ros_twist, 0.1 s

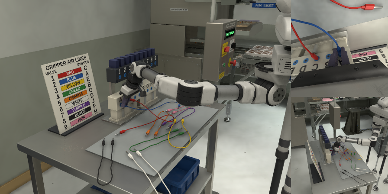R 902 -21 108, 39 -9 -91, 21 98 -1, 11. Base. Camera 347 1189 652, 32 -88 -35, -94 -34 0

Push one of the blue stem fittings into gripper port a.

twist: {linear: {x: 0.011, y: -0.003, z: 0.001}, angular: {x: 0.00, y: 0.00, z: 0.00}}
gripper: {position: 0.000}
cmd_vel: {linear: {x: 0.000, y: 0.000}, angular: {z: 0.00}}
